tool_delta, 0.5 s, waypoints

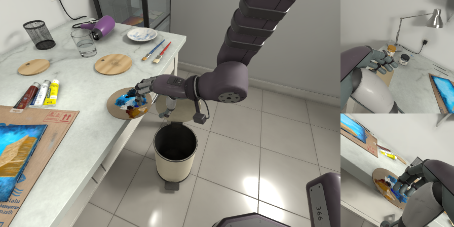R -53 390 352, -45 88 16, -83 -47 29, 64, tips 15 4 139, 21 81 140, 4 83 140, -13 84 136, -28 84 121. L -252 121 -341, -24 53 81, 96 2 27, 114, tips 15 24 137, 21 -109 141, 4 -109 141, -13 -110 136, -28 -111 118. Camera 1148, 1 76 65, 100 -2 0

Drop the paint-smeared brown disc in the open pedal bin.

R497519513463500500469t500512500i500481500m500480500r500480500l500484500 L500500500500500500500
